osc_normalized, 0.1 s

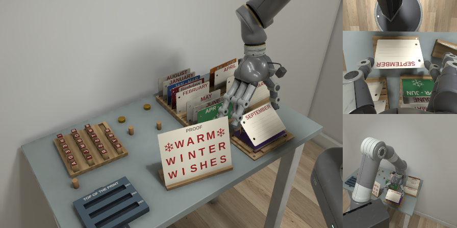R 238 -349 97, -11 23 -97, 82 56 4, 133, tips 0 -80 176, 30 112 167, 0 76 178, -30 112 167. Base. Camera 445 464 692, 5 -80 -60, -100 -4 -2

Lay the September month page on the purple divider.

[0.013, -0.012, -0.064, -0.022, 0.016, 0.005, -0.55, 0.000, 0.000, 0.000, 0.000, 0.000, 0.000, 0.000, 0.000, 0.000, 0.000, 0.000, 0.000, 0.000, 0.000, 0.000]
